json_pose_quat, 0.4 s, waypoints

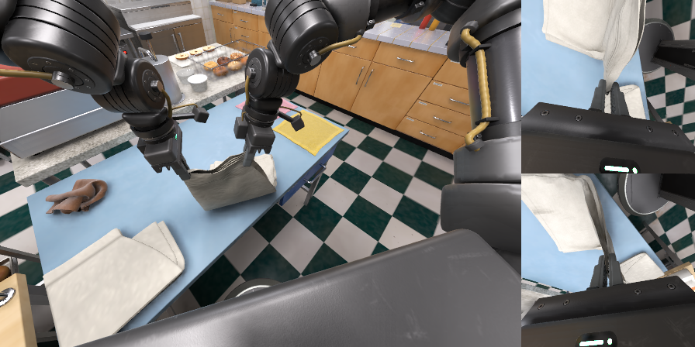R 429 -60 1091, 0 28 -96, -100 0 0, 5. L 428 95 1089, 0 -5 -100, -100 0 0, 11. Base. Head -14 52. Camera 124 -19 1422, 60 -15 -78, -25 -97 0
{"right": {"position": [0.429, -0.060, 1.091], "rotation": [0.097, -0.701, 0.700, 0.099], "gripper": 0.005}, "left": {"position": [0.428, 0.095, 1.089], "rotation": [0.017, 0.706, -0.707, 0.020], "gripper": 0.011}, "base": [0.000, 0.000, 0.000], "head": [-0.250, 0.902]}

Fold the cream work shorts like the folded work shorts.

{"right": {"position": [0.455, -0.061, 1.085], "rotation": [0.086, -0.700, 0.701, 0.110], "gripper": 0.000}, "left": {"position": [0.454, 0.095, 1.083], "rotation": [0.031, 0.707, -0.707, 0.005], "gripper": 0.006}}
